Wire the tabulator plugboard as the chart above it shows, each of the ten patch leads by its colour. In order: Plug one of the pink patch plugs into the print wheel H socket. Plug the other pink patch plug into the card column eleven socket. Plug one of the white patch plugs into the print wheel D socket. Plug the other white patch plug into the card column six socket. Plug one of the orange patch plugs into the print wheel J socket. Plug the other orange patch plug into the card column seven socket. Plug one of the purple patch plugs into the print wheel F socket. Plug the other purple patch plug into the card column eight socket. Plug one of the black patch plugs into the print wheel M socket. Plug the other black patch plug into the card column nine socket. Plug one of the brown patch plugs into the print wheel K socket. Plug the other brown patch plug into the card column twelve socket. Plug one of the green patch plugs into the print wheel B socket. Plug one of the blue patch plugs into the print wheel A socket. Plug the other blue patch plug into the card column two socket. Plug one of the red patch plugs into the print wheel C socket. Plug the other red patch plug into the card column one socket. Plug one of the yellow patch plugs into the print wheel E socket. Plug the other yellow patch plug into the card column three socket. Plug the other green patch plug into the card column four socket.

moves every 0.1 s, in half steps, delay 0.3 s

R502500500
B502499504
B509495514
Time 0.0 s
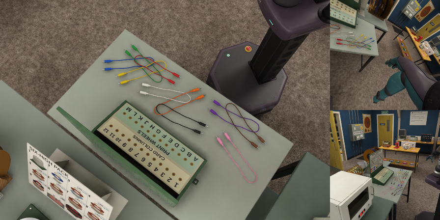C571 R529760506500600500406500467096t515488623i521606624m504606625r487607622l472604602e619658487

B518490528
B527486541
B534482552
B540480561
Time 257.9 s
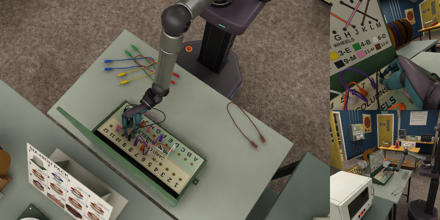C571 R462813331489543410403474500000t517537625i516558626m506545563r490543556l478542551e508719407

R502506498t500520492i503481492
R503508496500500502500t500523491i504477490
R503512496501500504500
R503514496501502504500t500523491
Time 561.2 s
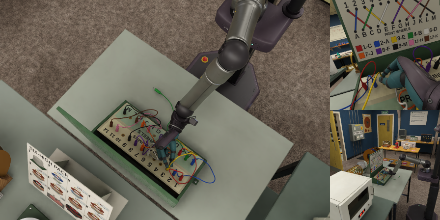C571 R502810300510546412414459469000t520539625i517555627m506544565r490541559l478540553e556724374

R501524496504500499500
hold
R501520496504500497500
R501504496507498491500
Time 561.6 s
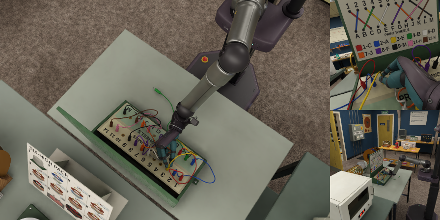C571 R502811301508545411415457470000t520540625i517556627m506545565r490542558l478541553e556725374

R502488498512498485500
R502486498510498485500
hold
Rt498505498i501494498m500499502r500500502l500500501
Rt498496499i499502499m500500502r500498503l500499504
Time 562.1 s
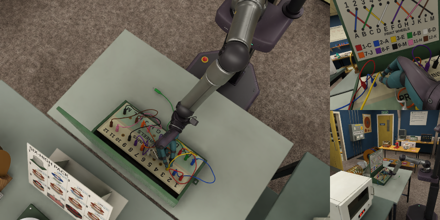C571 R502810301511548413413463468000t518539625i516556627m506545565r490542558l478541553e556721375

Rt499491499i499509499m500499504r500499506l500499503
Rt499490500i499509499m500498505l501498504
Rt500493500m500498505r500500504l501499503
hold
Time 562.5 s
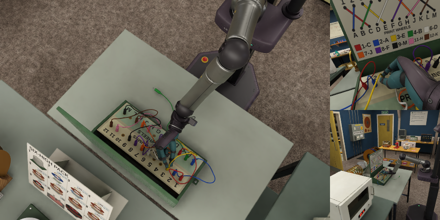C571 R503809300513549414412466467000t515537625i516557626m506544567r490540560l478540555e555719376

Rm500500502r500500502
Rm500501502l500500501
hold
hold
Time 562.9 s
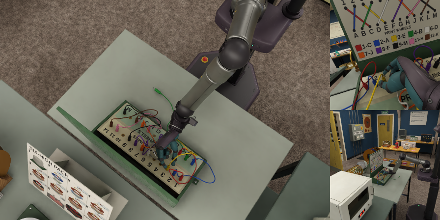C571 R503809300513549414412466467010t515529624i515565625m506543573r490540566l479539559e556719376

R501488510
R501474520i500499500
R503450541
R506430559498504502500
R509420582491522505500
R513422599485546510500e557432514
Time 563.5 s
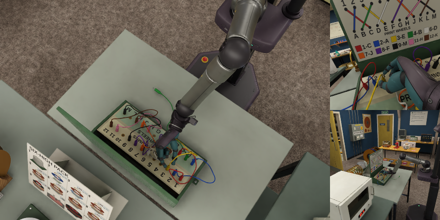C571 R503807302513549414412466467010t515529624i515565625m506543574r490540566l479539559e556716377

R514436607482566516500e574456502
R512452609485578522500
R508468606500582530500
R504480602519582537500
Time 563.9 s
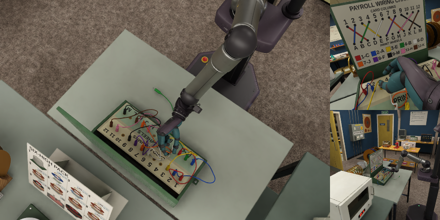C571 R504795315498545410409461483010t515529624i515565625m506543574r490540566l479539559e563704380

R503490595542574536500
R500498591560568530500
R496504586574558522500
R493510582583550513500
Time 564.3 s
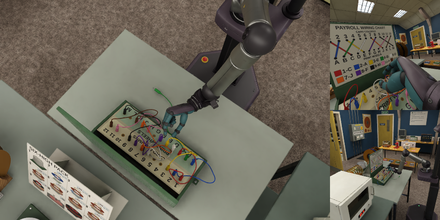C571 R503789331453541422419445521010t515529624i515565625m506543574r490540566l479539559e575702379

R490516577591540502500
R486520575594530494500
R484526575595520487500
R480532576593510480500
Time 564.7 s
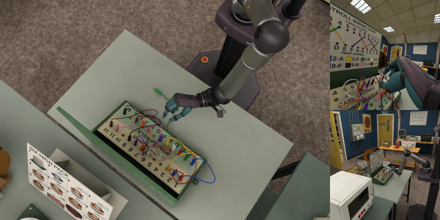C571 R501790347427558463434427518010t515529624i515565625m506543574r490540566l479539559e581698380

R477540578594500474500
R477546578593490470500
R477554578589480470500
R479560578585472469500
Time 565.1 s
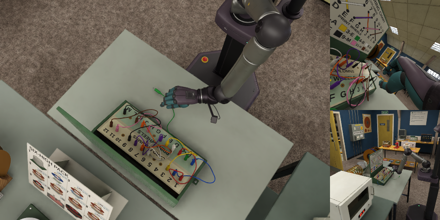C571 R499795360430571506428431487010t515529624i515565625m506543574r490540566l479539559e578694383

R479570578581462469500
R479582578577456470500
R482598576566456475500
R484610573553462479500
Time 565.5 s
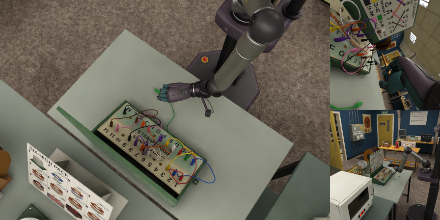C571 R496804374440572536423461450010t515529624i515565625m506543574r490540566l479539559e572693385

R486610557534474486500
R490598541517484492500
R495574524
R498552512
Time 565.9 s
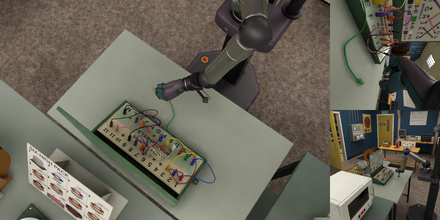C571 R493820386440565547434494425010t515529624i515565625m506543574r490540566l479539559e564704380

R499528506500500500500
hold
hold
hold
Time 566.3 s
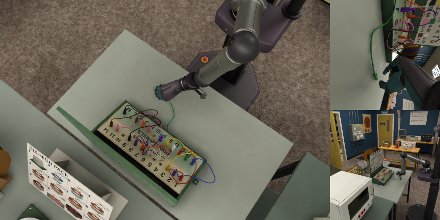C571 R492832390439564548438500422010t515529624i515565625m506543574r490540566l479539559e560713376

hold
R499510504
R499520504498498498500
R499524504
R500520502
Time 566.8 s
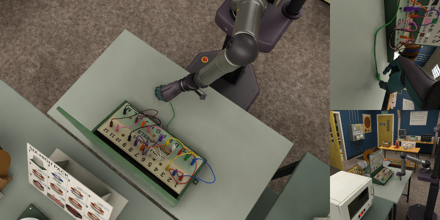C571 R492833390439563548438500422010t515529624i515565625m506543574r490540566l479539559e560714376

hold
hold
hold
R500500502t500505500i500495500
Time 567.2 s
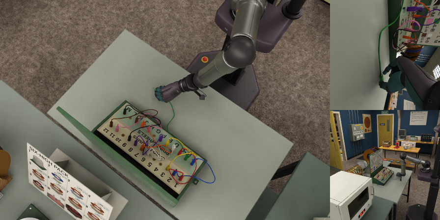C571 R492837390440564547439500421010t515529624i515565625m506543574r490540566l479539559e559717375

hold
Rt500505500i500495500
Rt500505500i501494500
Rt500504500i501494500
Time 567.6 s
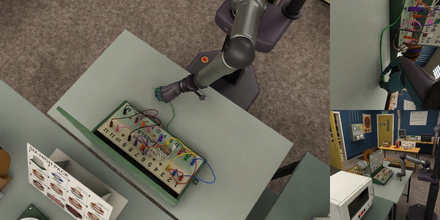C571 R492837390440564547439500421006t515532624i515562626m506543574r490540566l479539559e559717375

Rt500502500i501493500
Rt501504499i501494498
Rt501509497i502490496m500500497r500500497l500501498
Rt502514495i503486494l501500497
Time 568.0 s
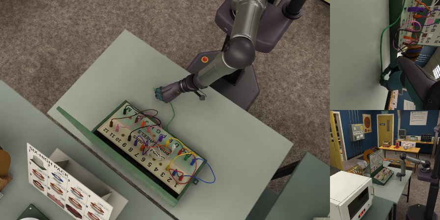C571 R492837390439564547439500421002t515534625i516559627m506543574r490540566l479539559e559717375

Rm500500497r500500497l501501497
Rt501513496i502485495m500500497r500500497l501501497
Rm500500497r500500497
Rm500500497r500500497l500500498
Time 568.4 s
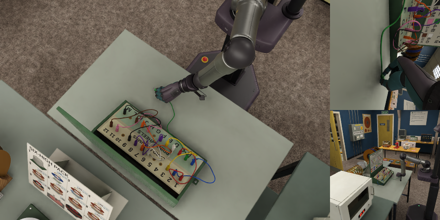C571 R491837390439564547439500421000t515536624i516558626m506543571r490540563l479539557e559717375

Rt501512496i502487495m500500497r500500497l500500498
Rt502513496i503485495m500500497l500500498
R501494504m500500497r500501497l500501498
R502482502502502500500m500500497
R507458495l500501499
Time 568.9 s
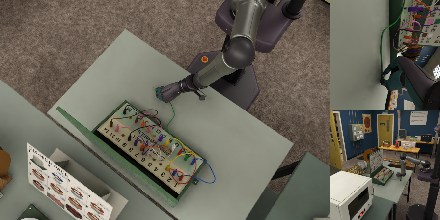C571 R492837390439564547439500421000t515536624i516558626m507544567r490540559l479540553e559717375

R514428484500500502500t501510497i500490496m500501498r499501499l500501499
R529404466489494505500t501506498i500493497m500501499r499502499
R546388444477486509500t501507498m500501501r499501500l500500501
R556388427460476513500i501493498m500500502r500500501
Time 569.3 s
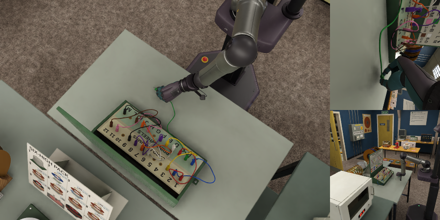C571 R493832389440564548438500422001t515535624i517557626m507544564r490541557l478541551e562712376

R560398415446466511500t501508498
R554414410435456505500t501510497i501491497
R547428409428450494500t502510497i502489497m500500499r500501499
R536440410428446482500t502512496i502488496l500500499
